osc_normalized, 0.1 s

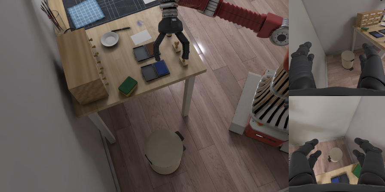R 477 -629 1121, 72 34 -61, 51 -85 13, 94, tips 18 -56 148, 18 54 148, -18 54 148, -18 -54 148. L 501 -110 1013, 56 -78 -28, -83 -54 -14, 126, tips 18 74 147, 18 -74 147, -18 -74 147, -18 74 147. Camera 999 -417 1945, -35 -26 -90, -42 90 -9

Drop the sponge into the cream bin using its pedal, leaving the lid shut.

[0.027, -0.106, -0.090, 0.007, 0.014, -0.036, -0.68, 0.000, 0.000, 0.000, 0.000, 0.000, 0.000, 0.000, 0.000, 0.000, 0.000, 0.000, 0.000, 0.000, 0.000, 0.000, 0.000, 0.000, 0.000, -1.00, 0.000, 0.000, 0.000, 0.000, 0.000, 0.000, 0.000, 0.000, 0.000, 0.000, 0.000, 0.000]
